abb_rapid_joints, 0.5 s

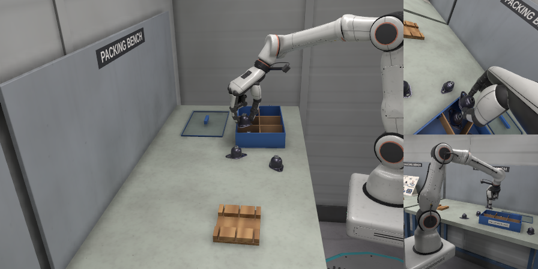R joints 23 5 102 20 70 -99, 593 -83 119, 2 0 -100, 77 64 1, 20, tips 21 38 177, 21 94 178, 9 64 89, -14 60 80, -31 60 72. Torso joints 375. Base. Camera 218 1177 655, 37 -83 -42, -92 -38 -6
MoveAbsJ [22.9,5.5,101.9,19.9,69.7,-98.6], vmax, fine, tool0;
g_MoveTo 20.3;
Set_thumb [21.3,37.5,176.6];
Set_index [21.3,94.5,177.8];
Set_middle [9.2,63.8,89.3];
Set_ring [-14.1,60.4,79.8];
Set_little [-31.3,59.7,72.3];
Set_torso [374.6];
Set_base [0.0,0.0,0.0];

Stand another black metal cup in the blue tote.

MoveAbsJ [36.5,13.5,92.5,9.6,94.5,-130.1], vmax, fine, tool0;
g_MoveTo 5.0;
Set_thumb [22.4,49.7,174.3];
Set_index [22.9,82.5,175.0];
Set_middle [9.1,62.9,89.9];
Set_ring [-14.7,60.0,80.1];
Set_little [-30.8,59.7,72.1];
Set_base [0.2,-0.2,0.0];
